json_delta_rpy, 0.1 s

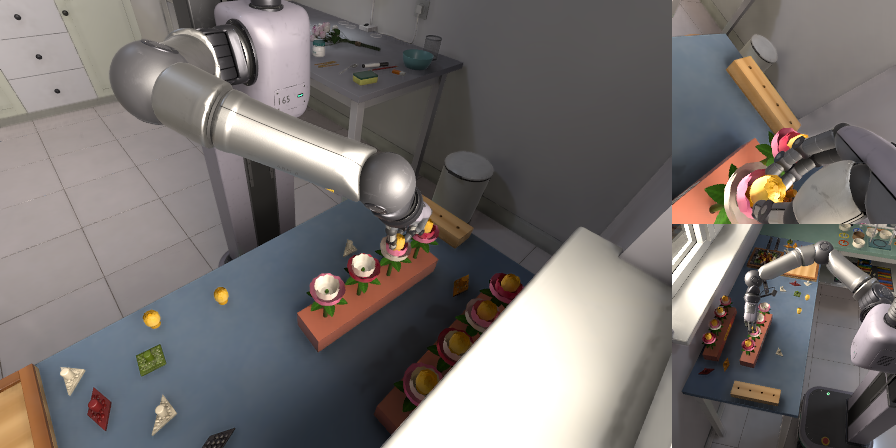R 521 -68 142, 0 1 -100, -6 100 1, 17, tips 12 24 105, 20 54 105, 5 53 105, -8 36 47. Base. Camera 723 -423 549, -51 50 -70, 66 75 6

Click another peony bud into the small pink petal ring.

{"arm": {"position": {"x": 0.0, "y": -0.4, "z": 2.4}, "grip": 0.03}}
